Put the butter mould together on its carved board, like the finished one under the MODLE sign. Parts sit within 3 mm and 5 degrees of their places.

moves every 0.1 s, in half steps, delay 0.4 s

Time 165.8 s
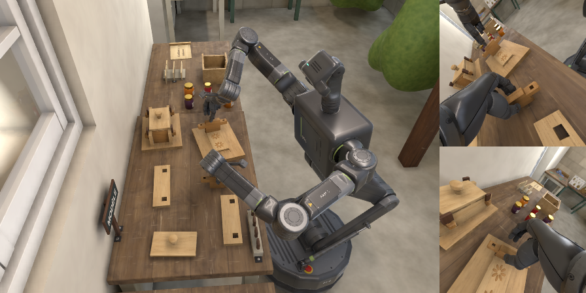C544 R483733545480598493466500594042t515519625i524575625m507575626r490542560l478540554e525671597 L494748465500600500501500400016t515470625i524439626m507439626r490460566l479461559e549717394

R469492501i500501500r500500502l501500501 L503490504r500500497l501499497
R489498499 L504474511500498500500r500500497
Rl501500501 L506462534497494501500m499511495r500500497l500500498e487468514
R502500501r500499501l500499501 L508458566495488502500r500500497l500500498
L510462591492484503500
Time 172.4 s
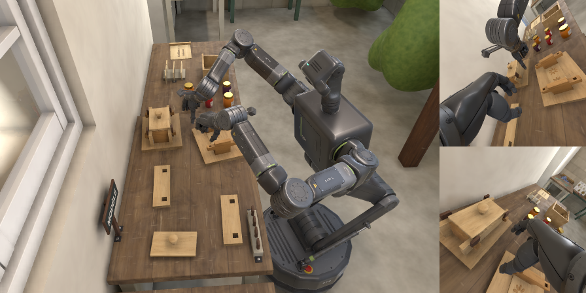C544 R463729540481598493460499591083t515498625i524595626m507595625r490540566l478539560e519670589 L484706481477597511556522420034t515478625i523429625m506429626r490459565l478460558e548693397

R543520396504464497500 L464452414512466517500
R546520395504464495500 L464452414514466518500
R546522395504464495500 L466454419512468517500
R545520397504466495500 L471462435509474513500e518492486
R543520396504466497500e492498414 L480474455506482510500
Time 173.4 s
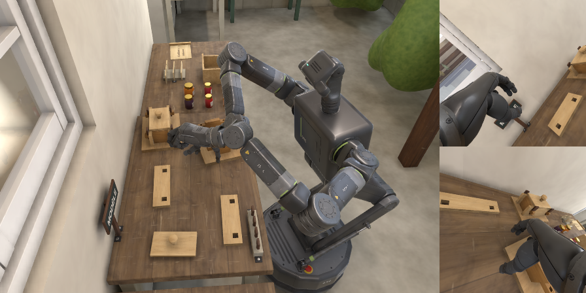C544 R485740486492600494414496550083t515498625i524595626m507595625r490540566l478539560e509666552 L465683441447584510577553465034t515478625i523429625m506429626r490460566l479461560e562691382

R546520395504464497500
R545520397504464497500
R541520405504468497500e507542430
R535516423504474497500e499552446
R523512447503482499500e494550466 Le497502501
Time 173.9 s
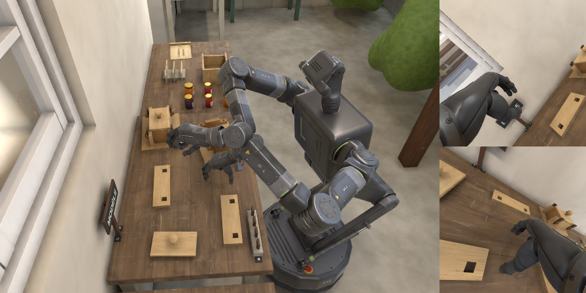C544 R496746458497600497402498520083t515498625i524595626m507595625r490540566l478539560e509670530 L465683441446584509577553465034t515478625i523429625m506429626r490460566l479461560e562691382

R512506470500488500500e494534486
R505502489e495522493 L503496504
R503500499e496512500
hold
hold
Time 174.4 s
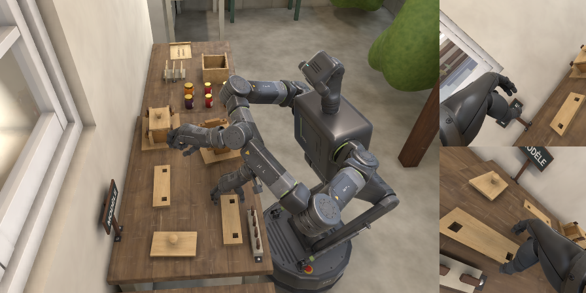C544 R504750439500600501400500498083t515498625i524595626m507595625r490540566l478539560e511680513 L464684441447584509577553465034t515478625i523429625m506429626r490460566l479461560e562691382

hold
hold
hold
hold
R500498504 L502498505
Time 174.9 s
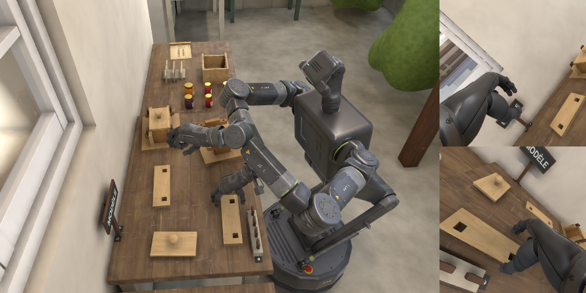C544 R505750437500600500400500495083t515498625i524595626m507595625r490540566l478539560e510683513 L465683441446584509577553465034t515478625i523429625m506429626r490460566l479461560e562691382

hold
R501500503
L501500503
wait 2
R503506504t500503500i500496500m500495500
R502514505e491520505
R503522504i500496500m500495501e486540502
R501528503t500502499i500496500m500495500e486546502
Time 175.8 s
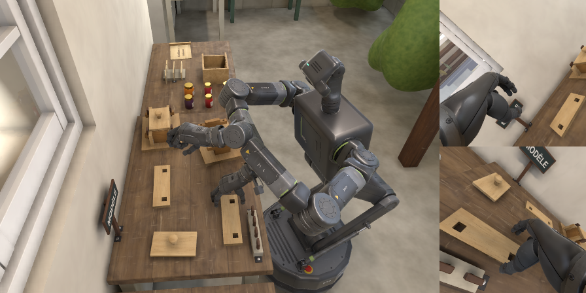C544 R505750437500600500400500495083t515498625i524595626m507595625r490540566l478539560e510683513 L464683441446584509577553465034t515478625i523429625m506429626r490460566l479461560e562691382

R499526502t500502500i500496500m500495500e489542499
R502516501t500503500i500496500m500495500e493530501
Rt500505500i500496500m500495500
Rt500504500i500496500m500495500
Rt500503500i500496500m500495500
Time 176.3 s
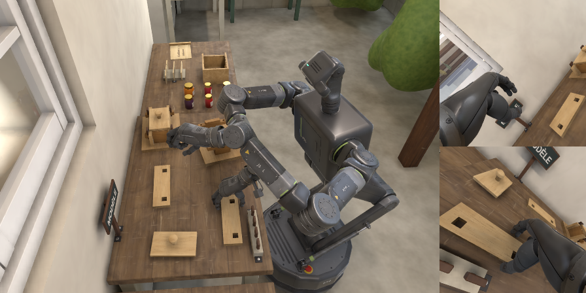C544 R505755438500600500400500495073t515502625i524590626m507589625r490540566l478539560e508690513 L464683441446584509577553465034t515478625i523429625m506429626r490460566l479461560e562691382

Rt500499500i500495500m499500500
Ri500495500
Ri500501500m500499500
Rt501513500i500496500m500494499r500500499l501501499
Rt501525498i499491499m500488497r500500497l501500497
Rt502532496i499484498m500485496
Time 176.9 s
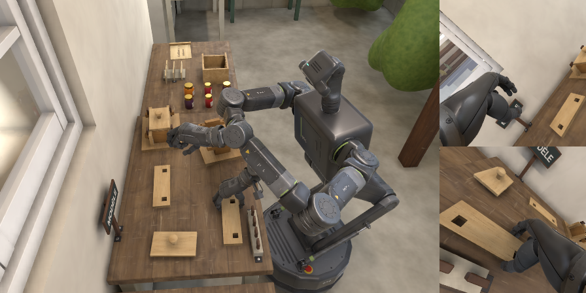C544 R505757438500600500400500495064t515505625i524583626m506583626r490540566l478539560e507694513 L464683441446584509577553465034t515478625i523429625m506429626r490460566l479461560e562691382

R499496502m500484496r500500497l501500497
R501480503t502531495i499483497m500483496r500500497l501501497e504480502
R500460504e505464509
R491442523499500497500r500500497l500500498
R479434548501500494500i499484498r500500497l500500498
R467444573502500487500
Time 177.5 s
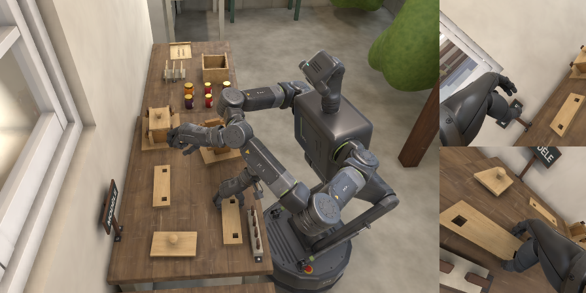C544 R505757438500600500400500495060t515507625i524582625m506582625r490540563l479539557e507694513 L464683441446584509577553465034t515478625i523429625m506429626r490460566l479461560e562691382

R460462587502500483500
R453466593500500478500r500501498l500501498
R451462588500500471500
R452458577502498468500
R452454568501498465500
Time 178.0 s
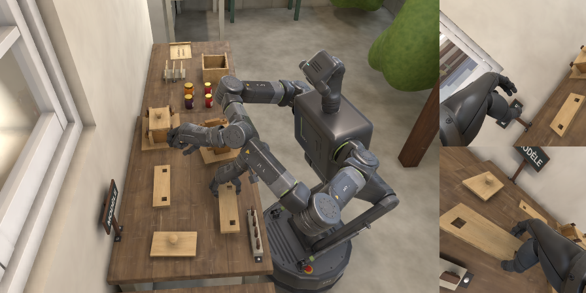C544 R501744446504600501400504495059t515507624i524581625m507581625r490540559l479540553e505685524 L465683441446584509577553465034t515478625i523429625m506429626r490460566l479461560e562691382

R454452558502500463500r500502499l500501499
R455452556502500463500
R458454551502498463500
R458456551502498463500
R459460549502500463500
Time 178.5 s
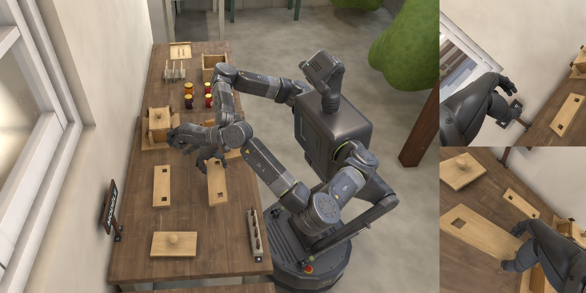C544 R491735466526596502404527495059t515507624i524581625m507581625r490540557l478541551e501685548 L464683441446584509577553465034t515478625i523429625m506429626r490460566l479461560e562691382

R462464546502500468500e505484494 L505502504
R471480537501500474500e505478489 L514512518503496504500
R481492526502500483500e505488494 L527524535504488506500
R491502514 L541542557506480510500
R497504505 L553554574509476513500
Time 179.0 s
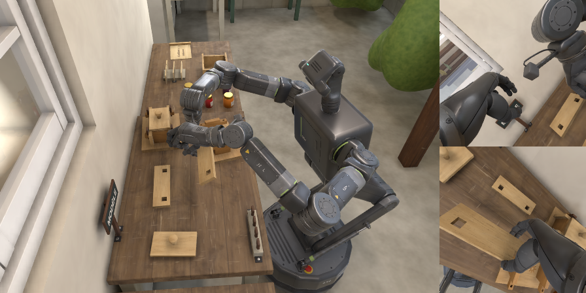C544 R479721481560580503420560495059t515507625i524581625m507581625r490542556l478542551e501686552 L464683441446584509577553465034t515478625i523429625m506429626r490460566l479461560e562691382

R502506501500500500500 L560564584511474514500
L560560584511474514500
L559558586511474514500
L556556582509474513500
L544546565508478511500e445516564
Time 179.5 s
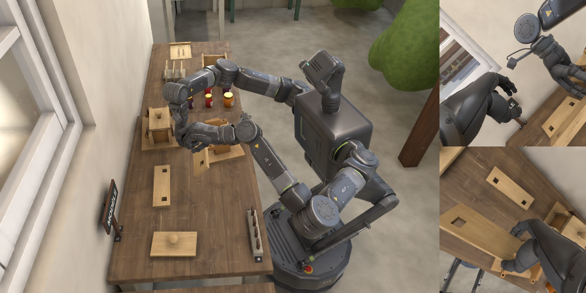C544 R475719487570571504429570496059t516507625i524581625m507581625r490542556l478542551e501683551 L472691452440580505577559477034t515478625i523429625m506429626r490460566l479461560e561694382

L531534546505484507500e460504556
L519518525503490504500e477502533
L510506511
hold
L502502501500500500500
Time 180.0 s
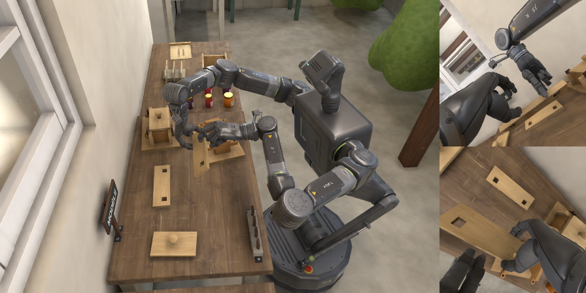C544 R475719487570571504429571496059t516507625i524581625m507581625r490542556l478542551e501683551 L486706472430572498572570500034t515478625i523429625m506429626r490460566l479461560e548701395

hold
hold
hold
hold
hold
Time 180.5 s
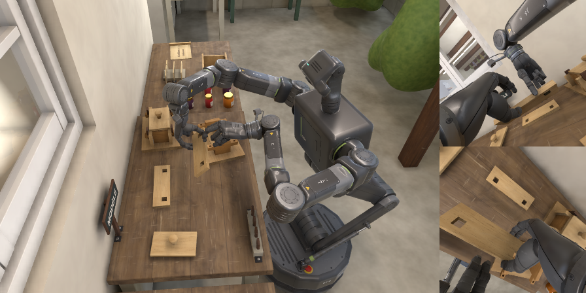C544 R475719487570571504429571496059t516507625i524581625m507581625r490542556l478542551e501683551 L488708476429570496570571504034t515478625i523429625m506429626r490460566l479461560e545702400

R503498499 L503500499
hold
Rm499485497r499501500
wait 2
L495510496506496501500t500494500i500504500m500506500
L487522494511492501500
L476534495t500494500i500504500
L468538498t500495499i500504500m500506499
L470534499t500495500i500504500m500506500
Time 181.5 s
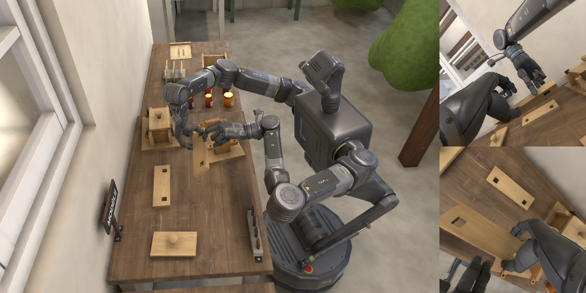C544 R475719487570571504429571496059t516507624i524581625m506581625r490543556l478542551e501683551 L488708476429570496570571504034t515478625i523429625m506429626r490460566l479461560e545702400

L479524499i500504500
L489512499t500497500i500504500m500505500e500502500
Lt500495500i500504500m501505500
Lt500499500i500504500m501505500
Li500505500m500500499
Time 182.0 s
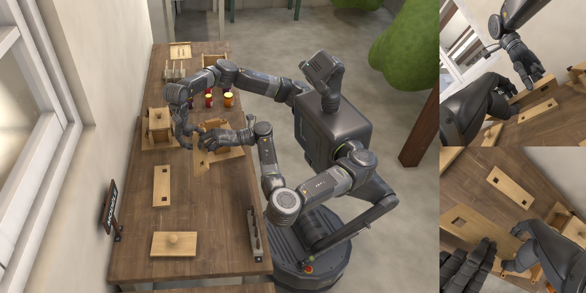C544 R475719487570571504429571496059t516507624i524581625m506581625r490543556l478542551e501683551 L481716475429571497570571510019t515470624i523435625m506438625r490460566l479461560e544709400

Lt500500499i500505500
Li500505500
Lt500493498i500501499m500503499
Lt501485496i499504498m500507498r500499498l500499498
Lt502478493i498507496m500510496r500500497l501500497
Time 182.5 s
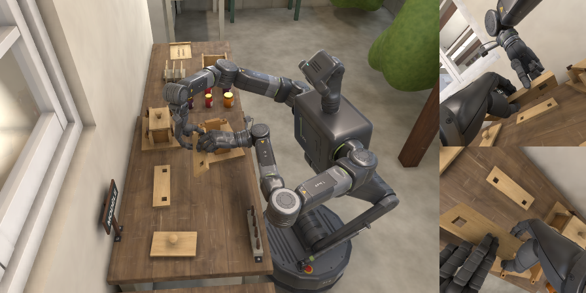C544 R475719487570571504429570496059t516507625i524581625m506581625r490543556l478542551e501683551 L480718474429570497570571510012t515469625i523441625m507442626r490460566l479461560e544709400

Lt502478493i498509497m499510496
Lr500500497l501500497
Rt500516499i499492499m500492499 Lt502480493i499509497r500500497
R501500498t499500500i500499500m500499500 Lm499511495l500500497
R500498500t500499500i500501500m500501500 Lr500500497l500500498
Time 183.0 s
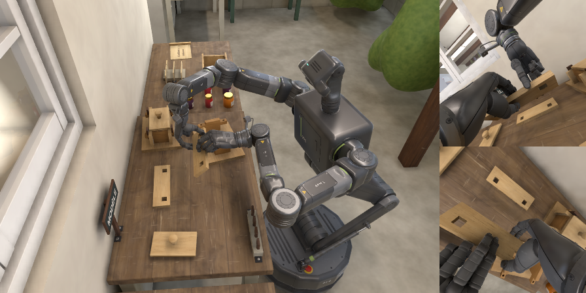C544 R475719487570571504429571496059t516507624i524581625m506581625r490543556l478542551e501683551 L480718474429570497570571510010t515467624i523442625m507442625r490460565l479461558e544709400

R500498500t500499500i500502500m500502500
R494490499t500499500i500502500m500502500 L502500501r500499497l500499498
R483480498t500498500i500503500m500503500
R475464501497498505500t500493500i500509500m500509500r500498503l500499503e510470478 Le499500502
R474452508495494515500t500493500i500511500m500511500r500497504e515460496 Li498510496r499499498l500499499
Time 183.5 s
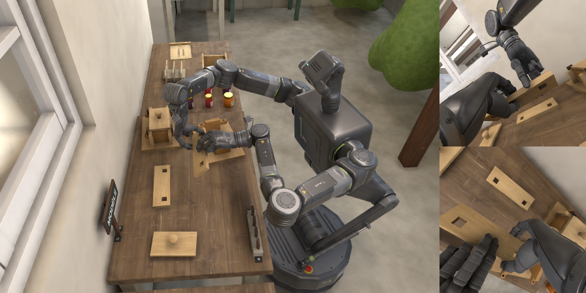C544 R474719487570571504429571496063t516505624i524582625m506582625r490543556l478542551e501683550 L480718474429570497570571510009t515466624i524442625m506442625r490460561l479461554e544709400

R482448514492492525500t499496500r500498507l501498506e513464519 L512496503502498496500
R493454519491490529500l501499503e512474544 L523494511503496490500
R499460520489490532500r500500504e514474558 L539490521503494479500r500499499l500499499
R501462521489490532500l500500502 L555486529506490469500e479466543
R504464520489492532500r500500502l500500503 L569484533507488463500e479446548
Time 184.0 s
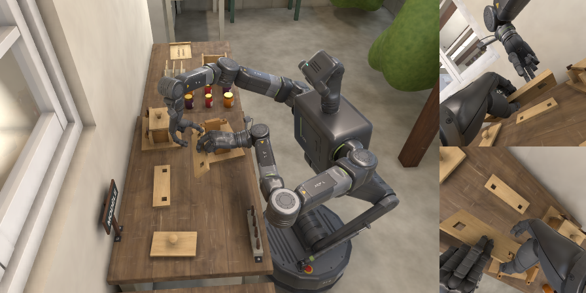C544 R469713487567574504426567493078t516499624i524591626m506591625r490541559l478541553e503678547 L480718474429571497570571510009t516466625i524442625m505443625r490459558l479460552e544709400

R504466520490492531500r500500502l500500502 L570484534507488463500e484434548
R503470517490492526500l500500502 L570482534507488461500e491424547
R503478512493494519500 L569484533507488461500e496428545
R504488506497496512500 L560486529505488467500e502432538
R504494502 L548490521504492473500e506446529
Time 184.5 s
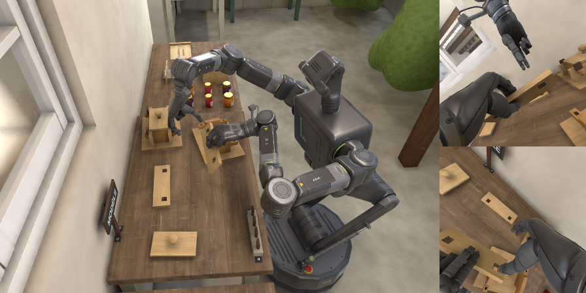C544 R467703492544590502412543481082t515498624i524595625m506595625r490540564l478540557e507672561 L491716480445584496582555518009t516466625i524443625m505443625r490458556l478458551e540702408

L530494512503494484500e506464514
L513496504
L504502500499500497500
hold
hold
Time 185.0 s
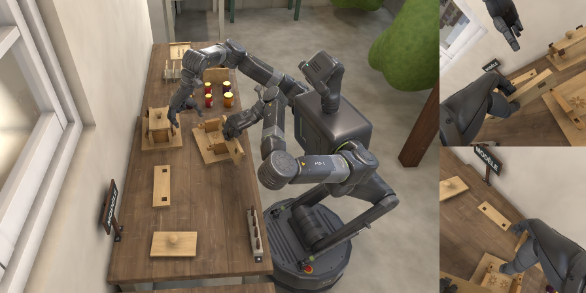C544 R467698495530596499407528475082t515498624i524595625m506595625r490540566l478539559e509671569 L508713487473596496592527529009t516466625i524442625m505443625r490458556l478458551e540685418

B500499500
Lt500480493r500499500 B498492497
B495480492
B492466487
B490456484
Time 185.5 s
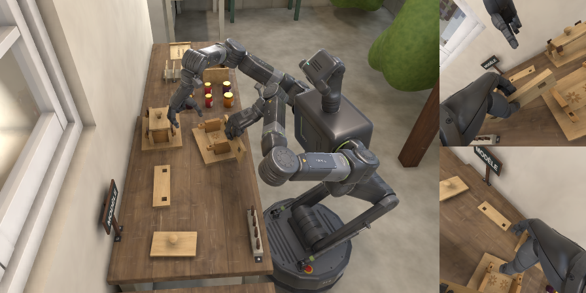C544 R467698495530595499407528475082t515498624i524595625m506595625r490540566l478539559e510670569 L509713488477597496593523530009t516466625i524442625m505443625r490458556l478458551e540683419

B489450482
B489450482
B490456483
B492466487
B495479492
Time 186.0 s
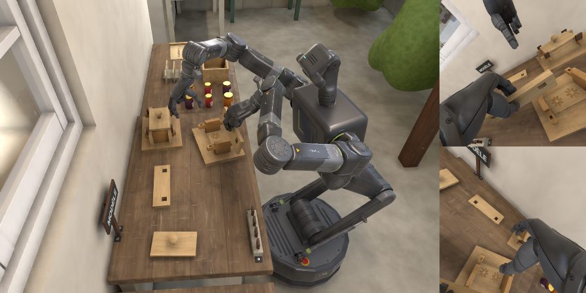C544 R466698513530596498407528479082t515498624i524595625m506595625r490540566l478539559e511670585 L508713504476597498594523526009t515466625i524443625m505443625r490457556l478458551e536683435

hold
L503498493502500501500
hold
hold
hold
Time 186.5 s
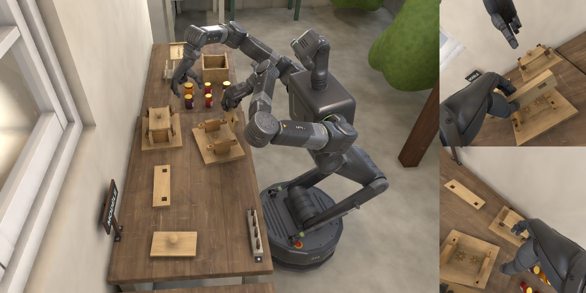C544 R465698543529595496406528483082t515498624i524595625m506595625r490540566l478539559e514670612 L507713533476597498595523521009t515466625i524443625m505443625r490457556l478458551e531683461

hold
hold
L507492499500500496500e503492504
L513490502500498491500e506478501
L522514504502496483500e507472503
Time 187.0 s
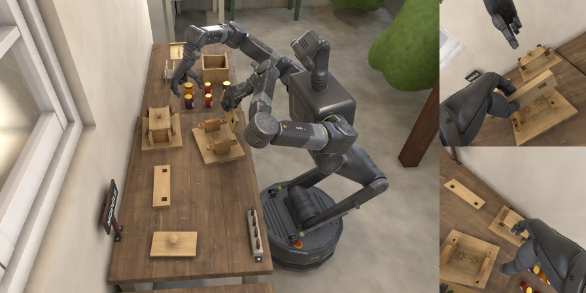C544 R465698542529595496406528484082t515498624i524595625m506595625r490540566l478539559e514670612 L507713532476597499595524521009t515466625i524443625m505443625r490457556l478458551e531683460

L531548506501494474500e509478504
L530570508501496474500m500511494e508478506
L526584506501496479500e510474503
L519590502501498485500e508478506
L511584501500498491500e500494509
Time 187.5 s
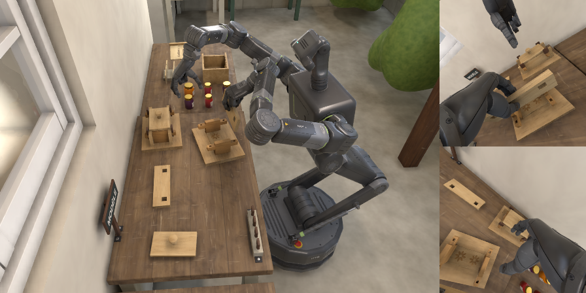C544 R465698543530595496406529484082t515498624i524595625m506595625r490540566l478539559e514671612 L509714532483598499596517523009t515466625i524443625m505443625r490457556l478458551e532680461

L507568499e493512510
L503546499
L503526499
L502510501
L503504499
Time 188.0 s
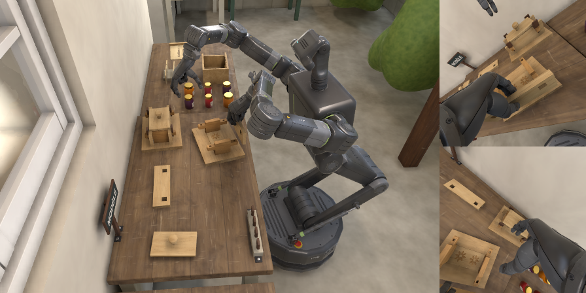C544 R465698543529595496406528484082t515498624i524595625m506595625r490540566l478539559e514670612 L515735534500600499597501526009t515466625i524443625m506443625r490457556l478458551e533675463

hold
L503500499
hold
hold
L489508495503496499500
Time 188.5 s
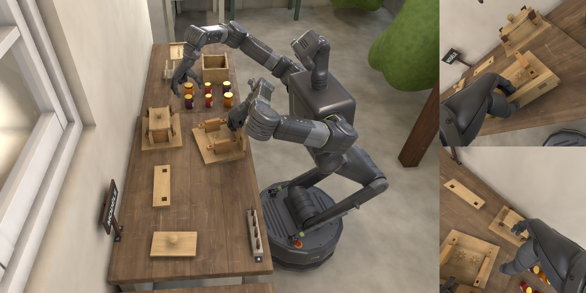C544 R465698543529595496406528484082t515498624i524595625m506595625r490540566l478539559e514670612 L515742534500600499597500526009t515466625i524443625m506443625r490457556l478458551e532678464

L476516491503494499500
L469514490
L469504490
L472498489
L472498489
L474500490
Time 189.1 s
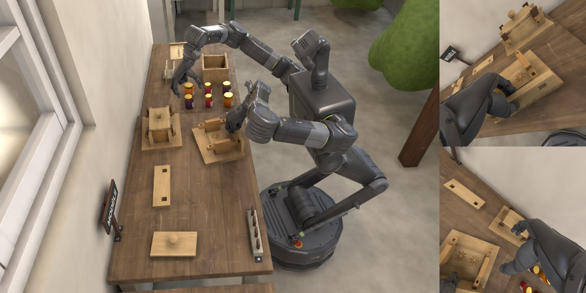C544 R465698543529595496406528484082t515498624i524595625m506595625r490540566l478539559e514670612 L512744533501600500596499529009t515466625i524443625m506443625r490457556l478458551e532680463

L477500491
L487500494t502480493
hold
hold
hold
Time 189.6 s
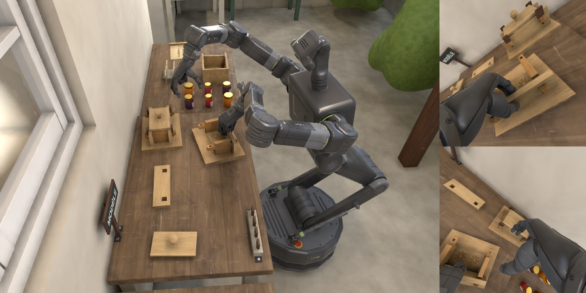C544 R465698543529595496406528484082t515498624i524595625m506595625r490540566l478539559e514670612 L504745530501600500596499529009t515466625i524443625m506443625r490457556l478458551e532682460

Lt501490497i499505498m500506497
L502498501t499500500i500501500m500501500
L502496501t500501500i500499500m500499500
L502492501t500501500i500498500m500498500
L502476501t500501500i500497500m500497500
L501454498t500502500i500497500m500497500
L492434485t500508499i500492500m500491500r500501502l500501503e519464484
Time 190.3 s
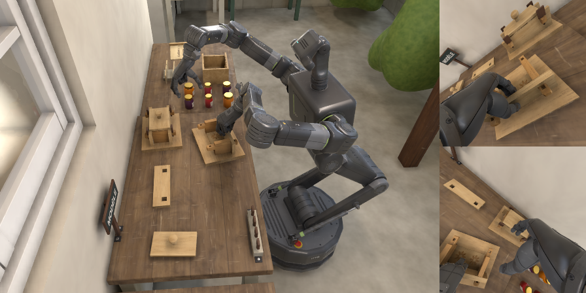C544 R465698543529595496406528484082t515498624i524595625m506595625r490540566l478539559e514670612 L503744530501600500596499529011t515468625i524442625m506443625r490457556l478458551e532682459

L478424467500502500500t500512499i500487500m500487500r500502506
L458444444500504500500t500515499i500483500m500483500r500501505l501502506
L443474424500504500500t500516500i500481500m500482500r500501503l500501503
L434502415500506500500t500517500i500481500m500481500r500500502l500500503
L431514412500506500500t500517500i500483500m500482500r500500502l500500502e521524433
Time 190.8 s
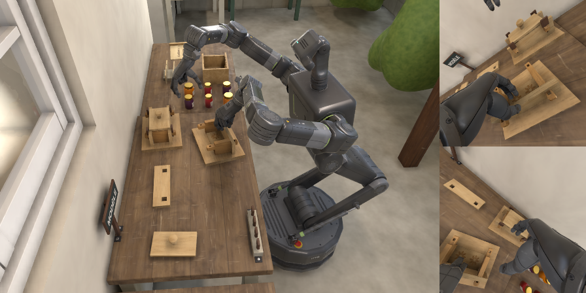C544 R465698543529595496406528484082t515498624i524595625m506595625r490540566l478539559e514670612 L501734528500600500596500528023t515473625i524436625m506436625r490458557l478459552e534678458

L434520415501506503500i500489500m500488500r500500502
L436524416501504503500r500500502
L434530415499506502500r500500502l501500501
L432532414500506500500
L435532418500506500500e513528468
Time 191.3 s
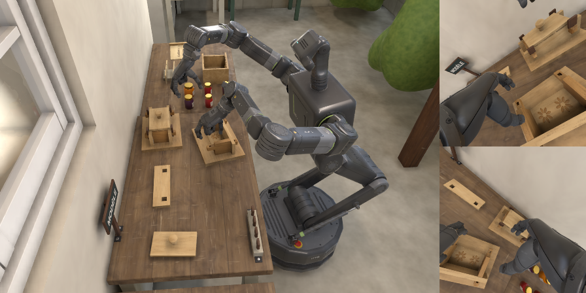C544 R465698542529595496406528484082t515498624i524595625m506595625r490540566l478539559e514670612 L485730508501600500597499524075t515498624i524408625m506408625r490459563l478460557e539679442

L437530419499504502500r500501501l500501501
L435528418499504502500
L435530418501506503500
L435530418501506503500
L436532416499506502500
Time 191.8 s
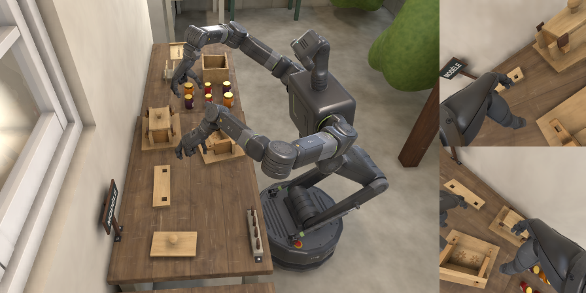C544 R465698542529595496406528484082t515498624i524595625m506595625r490540566l478539559e514670612 L467738486501600500598499519082t515502624i524405625m506405625r490459565l479460559e543688431

L435530418499506502500e489526508
L439528424
L451520441501504503500
L467516458
L482506478
